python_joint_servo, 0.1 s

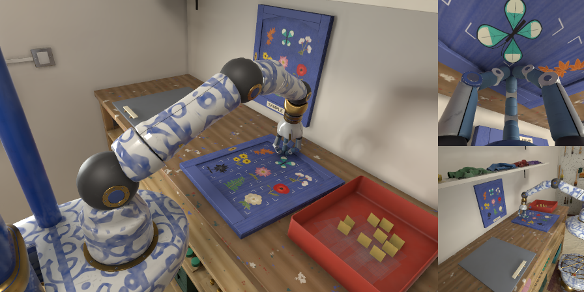R joints 4 59 20 60 -12 55 -92, 697 93 31, 13 14 -98, -25 96 11, 6, tips 0 -10 146, 10 6 146, -9 6 146. Torso joints 494. Base. Camera -29 -462 593, 51 68 -53, 81 -59 3
arm.servo_j([0.076, 1.021, 0.351, 1.053, -0.208, 0.956, -1.612])
arm.gripper.move(0.006)
arm.move_thumb(0.000, -0.010, 0.146)
arm.move_index(0.010, 0.006, 0.146)
arm.move_middle(-0.009, 0.006, 0.146)
torso.move(0.494)
base.move(0.000, 0.000, 0.000)

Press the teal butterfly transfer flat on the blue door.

arm.servo_j([0.080, 1.008, 0.346, 1.085, -0.210, 0.938, -1.601])
arm.gripper.move(0.000)
arm.move_thumb(0.000, -0.005, 0.143)
arm.move_index(0.002, 0.000, 0.142)
arm.move_middle(-0.001, 0.000, 0.142)
